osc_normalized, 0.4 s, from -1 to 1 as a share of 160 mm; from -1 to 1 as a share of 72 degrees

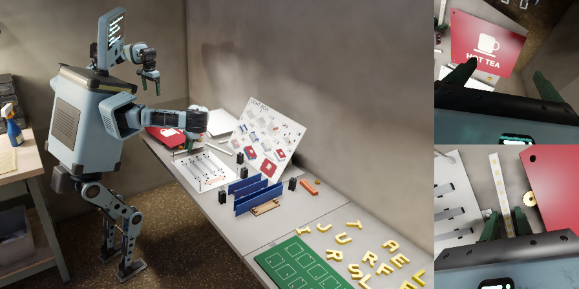R 363 -308 877, -25 8 -97, 31 95 0, 32. L 367 -17 1140, 0 -1 -100, -1 100 -1, 110. Base. Camera -661 -1490 1842, 63 59 -51, 69 -73 1

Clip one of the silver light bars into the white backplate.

[0.000, 0.000, 0.000, 0.000, 0.000, 0.000, 1.00, 0.000, 0.000, 0.000, 0.000, 0.000, 0.000, -1.00, 0.000, 0.000, 0.000]
